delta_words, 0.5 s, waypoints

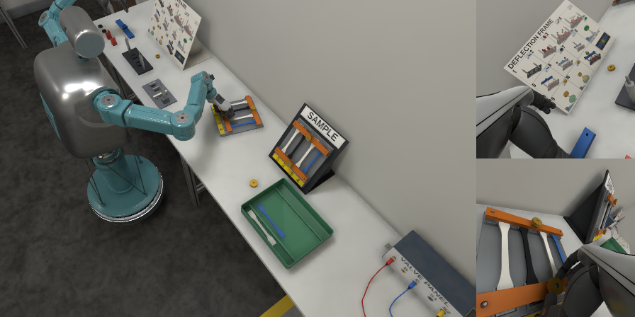R -70 1250 1082, 0 100 1, 86 1 -50, 13, tips 17 27 107, 17 65 108, 6 45 63. L -678 1109 1720, 0 100 0, -96 0 -28, 96, tips 15 12 123, 21 -106 124, 4 -106 125. Base. Camera 1281, 0 83 56, 100 0 0

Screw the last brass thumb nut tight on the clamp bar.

R right 2 ccw 53 open 6t500496499i499504499m500499505 L near 1 tipaway 0 B500499500
